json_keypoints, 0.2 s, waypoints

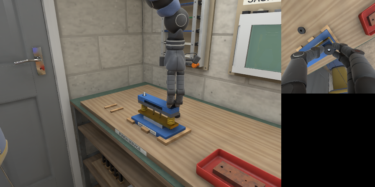R 751 1 924, 0 0 -100, -33 -94 0, 24, tips 0 -23 177, 15 21 178, -15 25 178. Camera 450 -556 1170, 29 90 -34, 95 -32 -2
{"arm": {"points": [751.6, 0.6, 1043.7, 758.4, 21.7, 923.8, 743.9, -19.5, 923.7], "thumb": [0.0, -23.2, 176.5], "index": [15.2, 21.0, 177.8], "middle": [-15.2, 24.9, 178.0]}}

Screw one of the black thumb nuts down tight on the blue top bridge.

{"arm": {"points": [751.2, 0.6, 1043.4, 760.6, 10.6, 923.3, 740.0, -9.7, 923.5], "thumb": [0.0, -13.6, 173.4], "index": [15.2, 14.3, 175.7], "middle": [-15.2, 16.6, 175.8]}}
